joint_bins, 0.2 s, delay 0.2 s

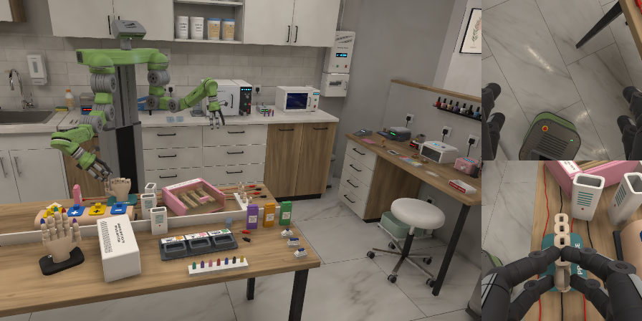R joints 52 17 54 28 95 -135 46, 514 -472 152, 42 55 -72, 80 -61 0, 0, tips 18 -8 144, 18 7 143, -18 15 146, -18 -15 146. L joints 12 -12 90 50 122 148 -133, 542 283 261, 27 2 -96, 45 -89 10, 126, tips 18 74 147, 18 -74 147, -18 -74 147, -18 74 147. Torso joints 741. Base. Camera 1866 -1200 836, -56 74 -38, 78 62 5

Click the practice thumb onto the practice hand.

128 129 127 128 128 129 127 0 128 128 128 128 128 128 128 128 128 128 128 128 128 128 128 128 128 128 128 255 128 128 128 128 128 128 128 128 128 128 128 128 128 128 128 128
